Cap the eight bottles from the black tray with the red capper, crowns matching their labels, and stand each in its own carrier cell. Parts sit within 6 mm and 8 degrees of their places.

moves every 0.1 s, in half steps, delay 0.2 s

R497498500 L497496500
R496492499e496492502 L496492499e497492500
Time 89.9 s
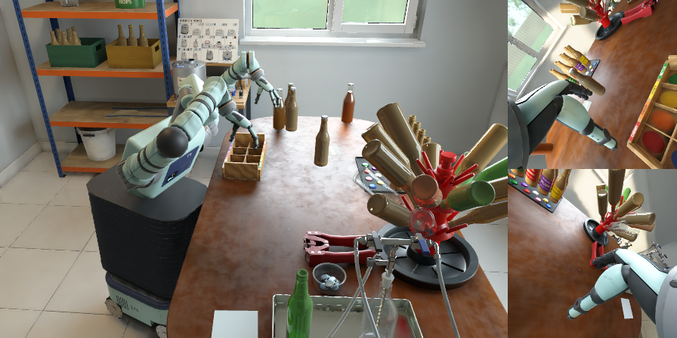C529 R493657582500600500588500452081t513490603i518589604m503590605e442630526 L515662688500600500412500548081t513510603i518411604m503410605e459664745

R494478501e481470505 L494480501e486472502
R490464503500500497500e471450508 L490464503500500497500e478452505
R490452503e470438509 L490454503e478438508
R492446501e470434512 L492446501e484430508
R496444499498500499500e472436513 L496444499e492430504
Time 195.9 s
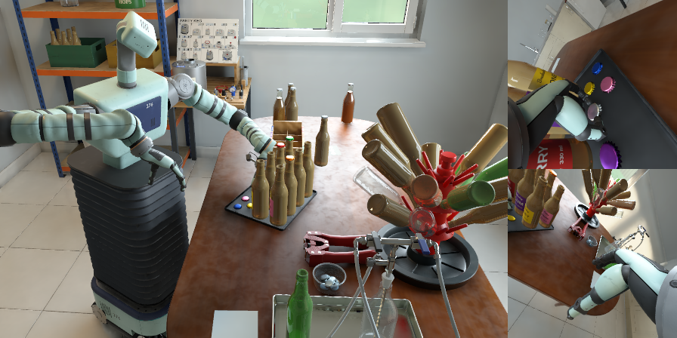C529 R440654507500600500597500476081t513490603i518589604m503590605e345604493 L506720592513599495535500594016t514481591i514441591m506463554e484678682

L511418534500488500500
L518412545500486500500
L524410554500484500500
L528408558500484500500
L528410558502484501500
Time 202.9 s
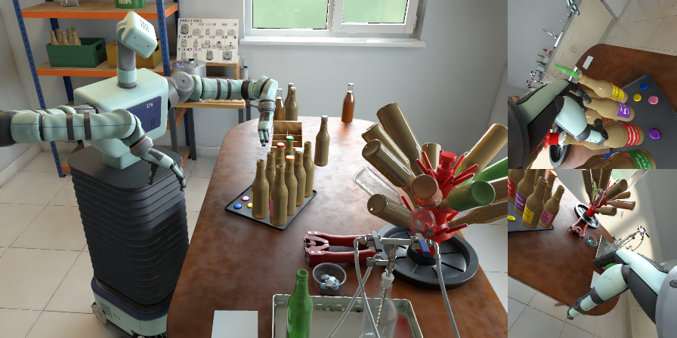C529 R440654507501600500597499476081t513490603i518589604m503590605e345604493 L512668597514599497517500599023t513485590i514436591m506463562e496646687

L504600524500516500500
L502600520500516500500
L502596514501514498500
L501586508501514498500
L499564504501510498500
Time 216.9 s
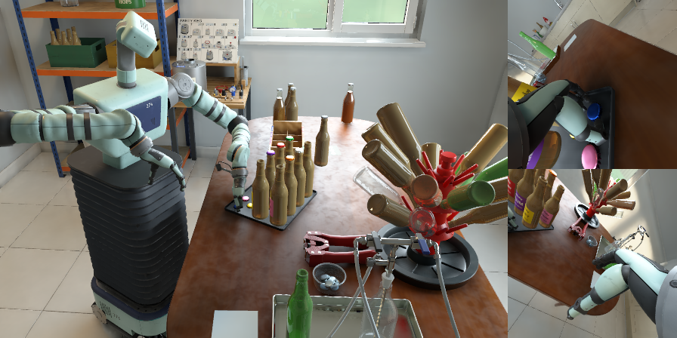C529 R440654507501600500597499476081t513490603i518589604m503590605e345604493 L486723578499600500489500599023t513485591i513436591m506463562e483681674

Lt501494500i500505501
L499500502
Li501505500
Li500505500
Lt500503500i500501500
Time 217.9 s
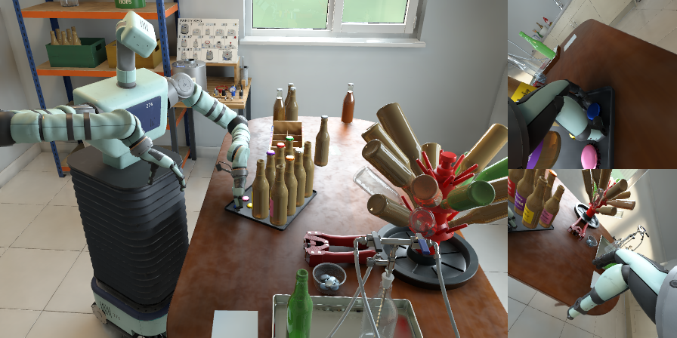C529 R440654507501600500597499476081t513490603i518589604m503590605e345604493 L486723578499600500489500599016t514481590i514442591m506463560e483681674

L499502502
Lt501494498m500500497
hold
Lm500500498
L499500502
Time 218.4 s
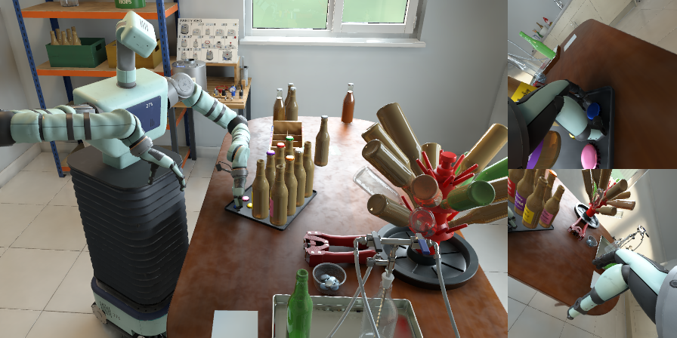C529 R440654507501600500597499476081t513490603i518589604m503590605e345604493 L486723578499600500489500599015t514480590i514442591m506463556e483681674

L499492502m500500498
L499480502
L499466502
L499456502m500499499
L499436504500496500500
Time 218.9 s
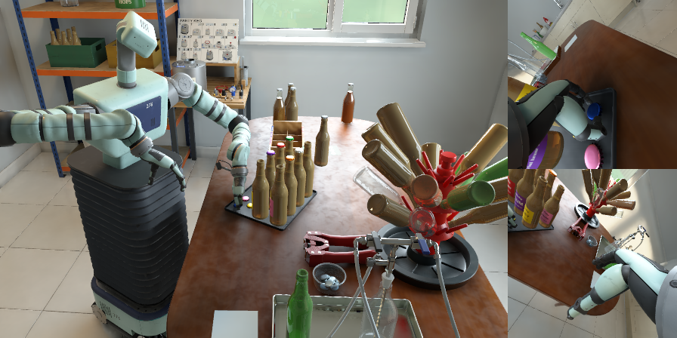C529 R440654507501600500597500476081t513490603i518589604m503590605e345604493 L486721578499600500489500599015t514480591i514442591m506463554e484680674

L502418504500494500500
L505406507500494500500
L507398511500492500500
L509396515500492500500
L514396518500494500500
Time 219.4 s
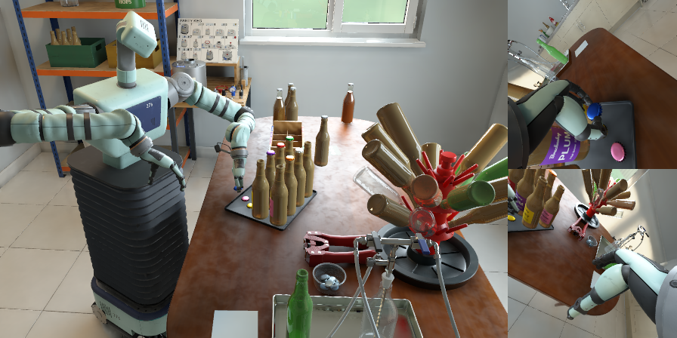C529 R440654507501600500597499476081t513490603i518589604m503590605e345604493 L487700579500600500484500599016t514480591i514442591m506462553e490671674

L520398523500494500500e523436506
L526402528502492501500
L532406533502492501500
L540410537500492500500
L553420539500492500500
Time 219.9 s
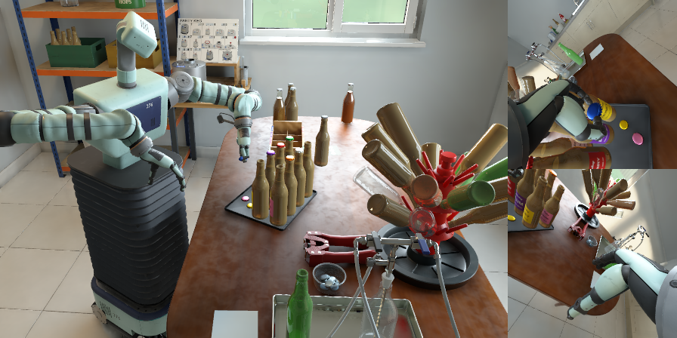C529 R440654507501600500597499476081t513490603i518589604m503590605e345604493 L493673584500600500477500597016t514480591i514442591m506462553e498653677

L565430544500492500500
L576448542500494500500
L586462540501494498500e496490515
L593480530501492498500
L598494521501492498500
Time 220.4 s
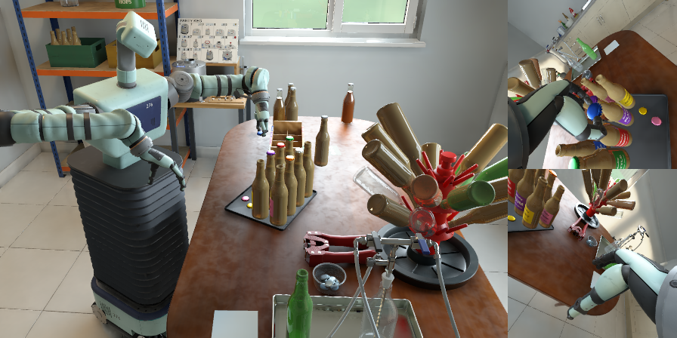C529 R440654507501600500597499476081t513490603i518589604m503590605e345604493 L511655595500600500471500596016t514480591i514442591m506462553e498638685

L601506514501492498500
L600512505500492497500
L594510500500492497500
L584504497501492498500
L562494498501494498500
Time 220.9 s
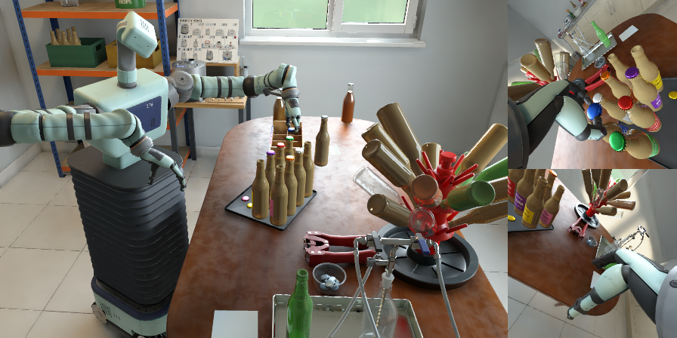C529 R440654507501600500597499476081t513490603i518589604m503590605e345604493 L538655599499600500464500593016t514480591i514442591m506462553e499640681

L537488501
L516490502
L504494501500498497500
hold
hold
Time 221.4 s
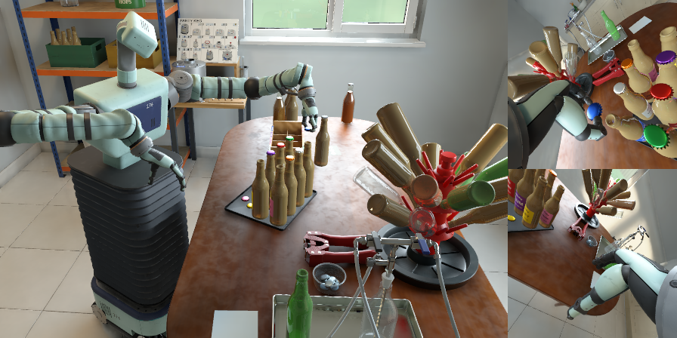C529 R440654507501600500597499476081t513490603i518589604m503590605e345604493 L551654599499600500461500592016t514480591i514442591m506462553e501638673

hold
hold
hold
hold
hold
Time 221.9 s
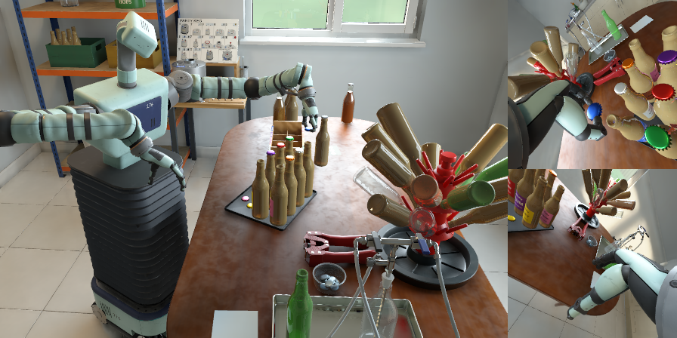C529 R440654507501600500597500476081t513490603i518589604m503590605e345604493 L551654599500600500461500592016t514480591i514442591m506462553e501638673

hold
L497498500
hold
hold
L496496502
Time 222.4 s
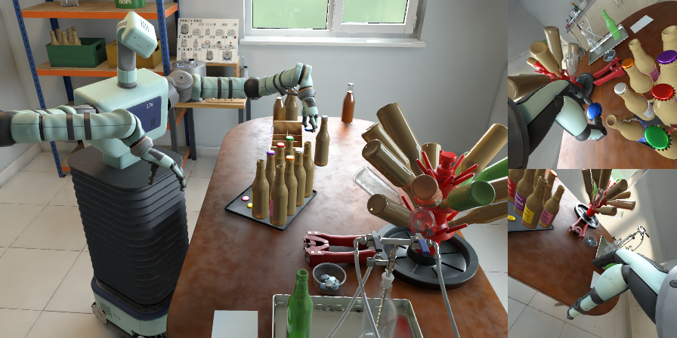C529 R440654507501600500597500476081t513490603i518589604m503590605e345604493 L551654599500600500461500592016t514480591i514442591m506462553e501639673

hold
L499498502
L499508504
L498520506
L499534507
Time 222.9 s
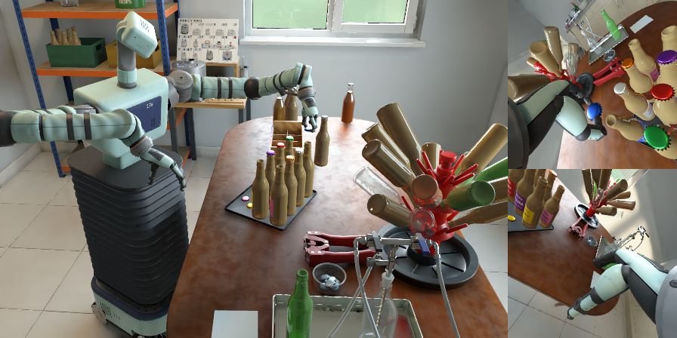C529 R440654507501600500597499476081t513490603i518589604m503590605e345604493 L551654599500600500461500592016t514480591i514442591m506462553e501639673

L501542506
L499542504
L499534502
L497522500
L497512500
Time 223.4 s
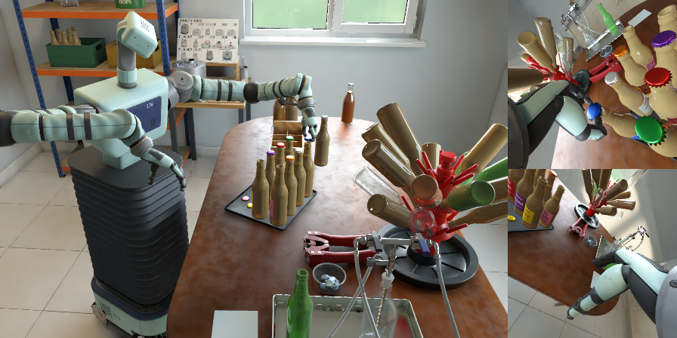C529 R440654507501600500597500476081t513490603i518589604m503590605e345604493 L551665600500600500460500592016t514480591i514442591m506462553e500644675

L497504500
Li500505499
Lt500498500i500502500
Lt500501500i500499500
Lt500502500
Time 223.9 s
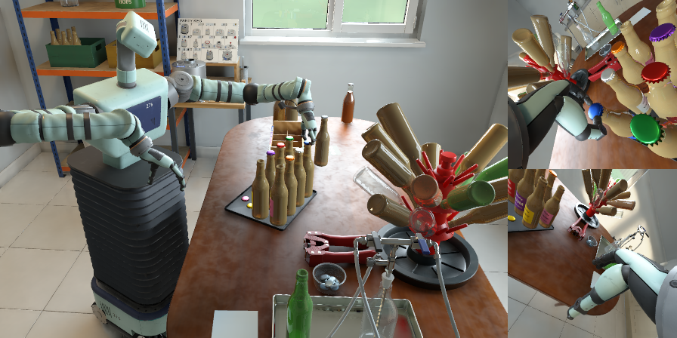C529 R440654507501600500597499476081t513490603i518589604m503590605e345604493 L551667600500600500460500592015t514480590i514443591m506462553e499646676

Lt500503500i500498500
Lt500503500i500497500
Lt499504500i499496500
Li499496500m500501503
Lm500500505
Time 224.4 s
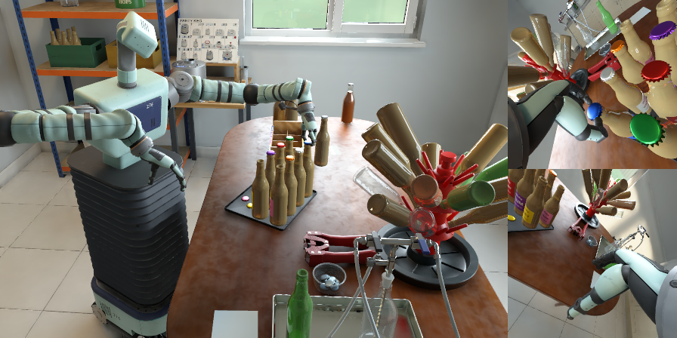C529 R440654507500600500597500476081t513490603i518589604m503590605e345604493 L551668600500600500461500592019t514483590i514440591m506462553e499646676

Lm500500505
Lm500500505
L497494500m500501504
Lm500501503
hold
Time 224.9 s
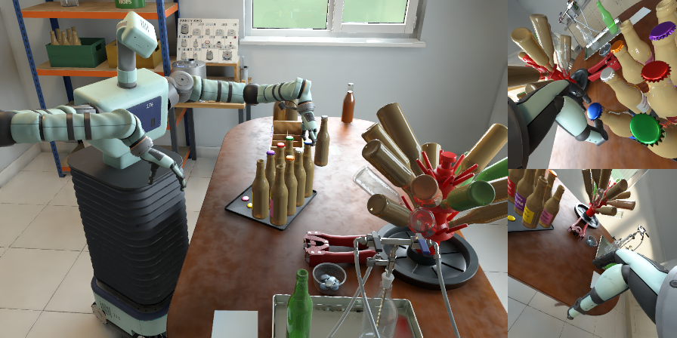C529 R440654507501600500597499476081t513490603i518589604m503590605e345604493 L551668600500600500461500592023t513485590i514437591m506463559e499646676

Lm500500501
hold
hold
L499480502
L496462505
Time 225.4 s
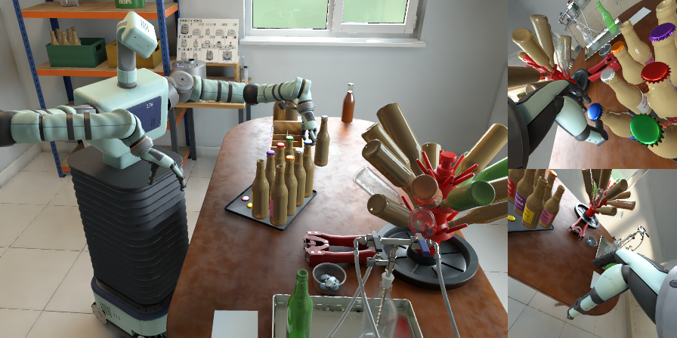C529 R440654507501600500597500476081t513490603i518589604m503590605e345604493 L551667600500600500461500592023t513485590i514437591m506464562e499646676

L482450519500504500500
L463446534500508500500
L440456550500512500500
L422470561500514500500
L408488555502516501500e468494576
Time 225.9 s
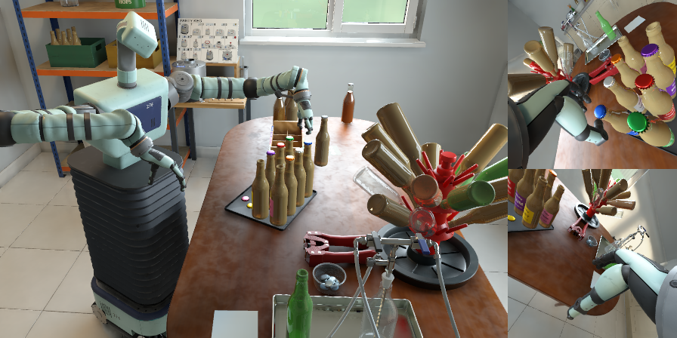C529 R440654507501600500597500476081t513490603i518589604m503590605e345604493 L546657605501600500464500593023t513485590i514437591m506464562e499641680

L399504540500516503500
L398520519500516503500
L400536500500516503500
L411552481500516503500
L419562467500516503500
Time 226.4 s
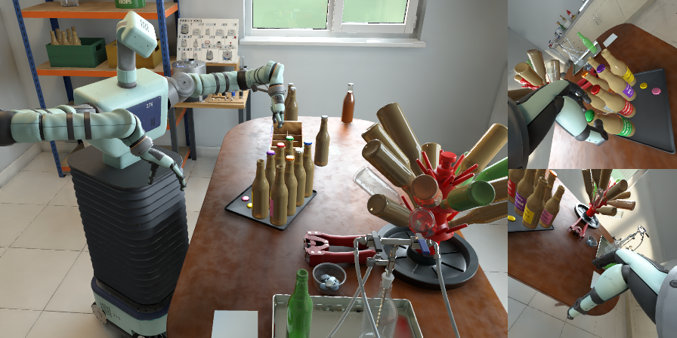C529 R440654508501600500597499476081t513490603i518589604m503590605e345604493 L520658615501600500478500598023t513485590i514437591m506464562e491638700

L429568457499516502500
L440574450499516502500e508568463
L451578449500516500500e507576455
L458582449500514500500
L464586452500514500500
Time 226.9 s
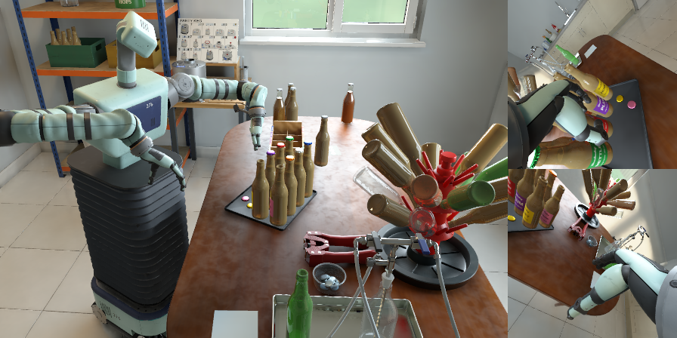C529 R440654507500600500597500476081t513490603i518589604m503590605e345604493 L501677604500600500493500600023t513485590i514437591m506464562e490650699

L472588455500516500500
L478588463499514502500
L485584473498512499500
L491566485498510499500e476550481
L495542496500506500500
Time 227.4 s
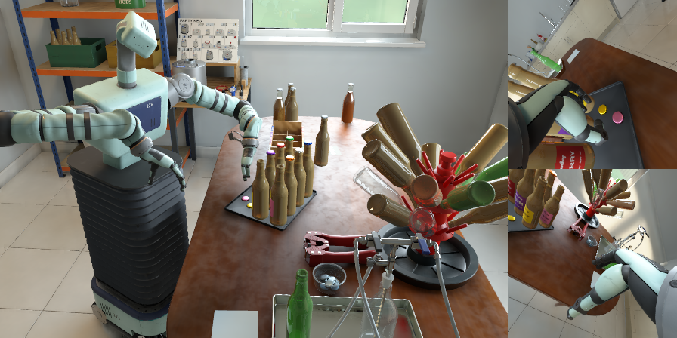C529 R440654507501600500597499476081t513490603i518589604m503590605e345604493 L494702592500600501506500600023t513485590i514437591m506464562e488669687

L497520500
L499504502498502499500
hold
L499496502500500500500
hold
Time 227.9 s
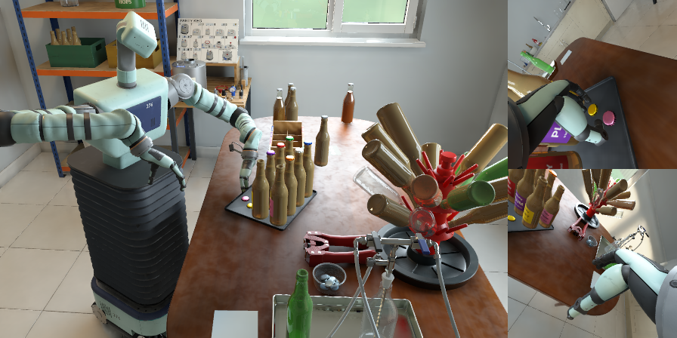C529 R440654507501600500597499476081t513490603i518589604m503590605e345604493 L493711591500600500511500599023t513485590i514437591m506464562e484676685

hold
hold
hold
hold
L500512500
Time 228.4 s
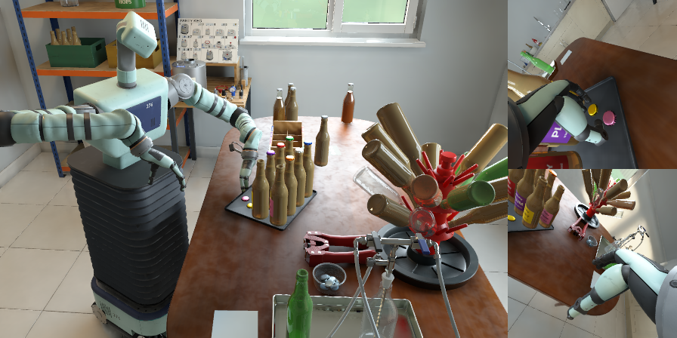C529 R440654507501600500597500476081t513490603i518589604m503590605e345604493 L493710591500600500511500599023t513485590i514437591m506464562e484676685

L500530500
L500542500
L500544500
L500536503
L499522502
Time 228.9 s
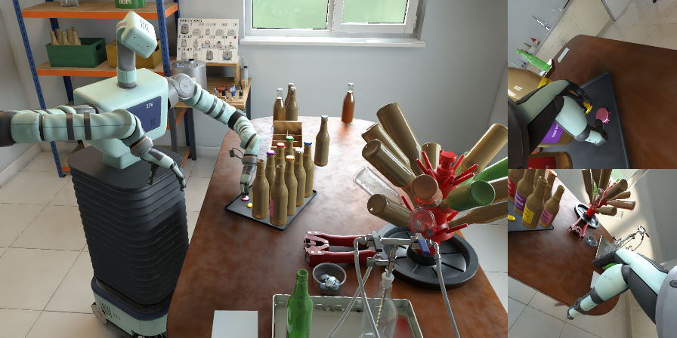C529 R440654507501600500597499476081t513490603i518589604m503590605e345604493 L493718591500600500511500599023t513485590i514437591m506464562e482679684

L500510500
hold
hold
hold
hold
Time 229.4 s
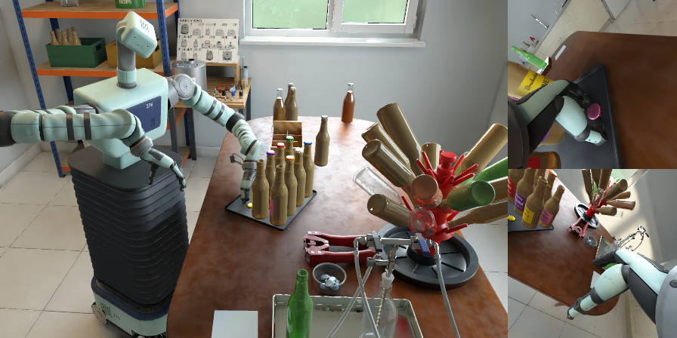C529 R440654507501600500597499476081t513490603i518589604m503590605e345604493 L493723591500600500511500599023t513485590i514437591m506464562e480682684

L499498502
hold
L497498500
hold
L499498502
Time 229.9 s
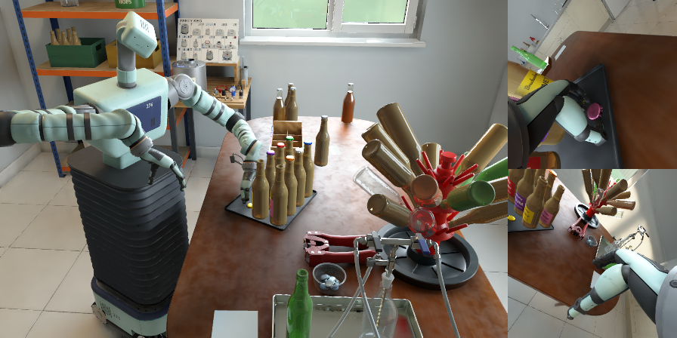C529 R440654507501600500597499476081t513490603i518589604m503590605e345604493 L493723591500600500511500599023t513485590i514437591m506464562e480682684

Li500500501
Lt501496500i501504501
hold
Lt501496500i501505500
Li500505500
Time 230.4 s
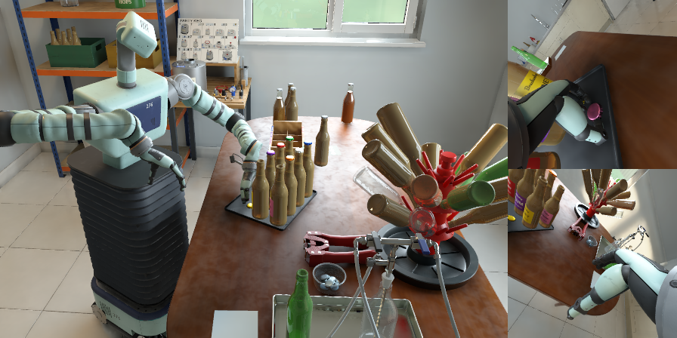C529 R440654507501600500597499476081t513490603i518589604m503590605e345604493 L493723590500600500511500599020t513484590i514438591m506464562e480682684

Lt500498500i500505500
Lt500502500i499500500
L499500502t500499499i500502499
Lt500495499i501504498m500500497
L499500502t500493498i501506498
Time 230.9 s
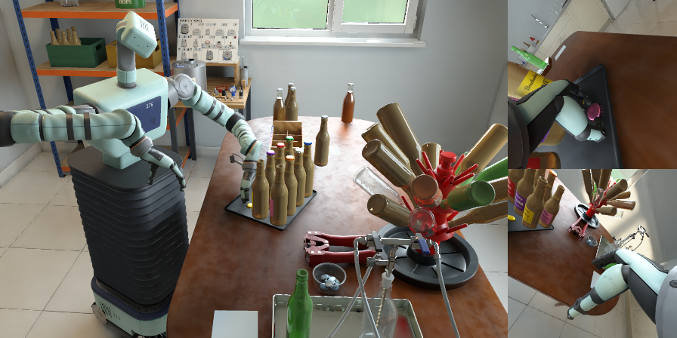C529 R440654507501600500597499476081t513490603i518589604m503590605e345604493 L493723591500600500511500599017t514482590i514443591m506464562e480682684

hold
L499502502t501493498i501507498m500500497
hold
Lm500500497
hold
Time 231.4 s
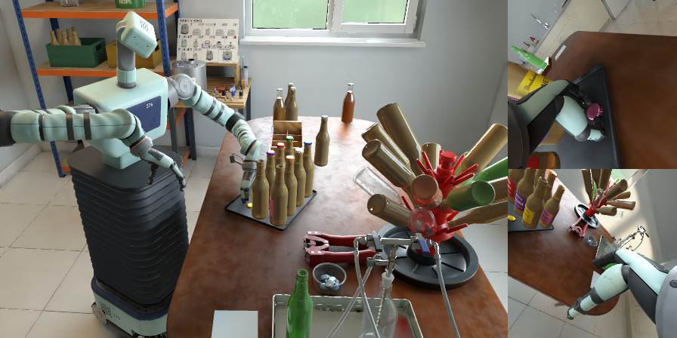C529 R440654507501600500597499476081t513490603i518589604m503590605e345604493 L493723591500600500511500599015t513481590i514442591m506464558e480682684

Lm500500497
hold
hold
L499492502
L499480502m500499499
